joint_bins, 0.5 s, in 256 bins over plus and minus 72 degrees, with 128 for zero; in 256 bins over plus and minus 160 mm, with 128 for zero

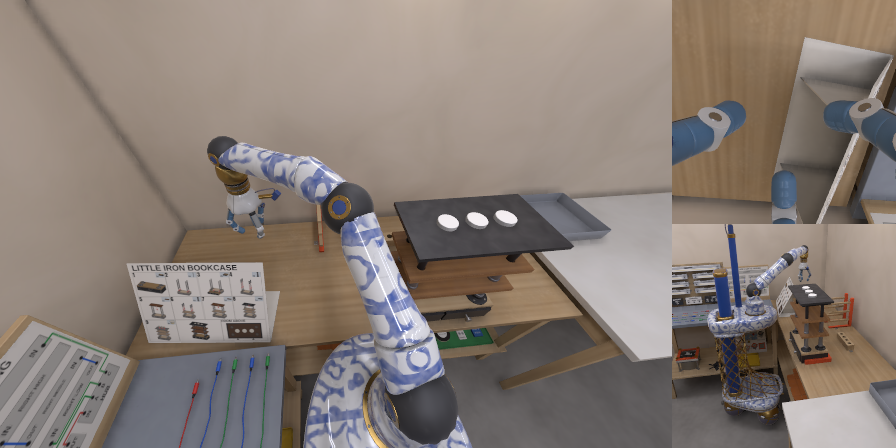R joints -13 53 58 56 -42 89 -98, 523 349 1099, 0 0 -100, -91 42 0, 56, tips 0 -36 147, 31 18 146, -31 18 147. Torso joints 580. Base. Head -6 46. Camera 21 143 1606, 69 -7 -72, -10 -100 0

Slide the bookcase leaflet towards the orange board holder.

116 133 130 131 124 124 113 101 128 128 128 128 128 128 128 128 128 128 128 128 128 128 128
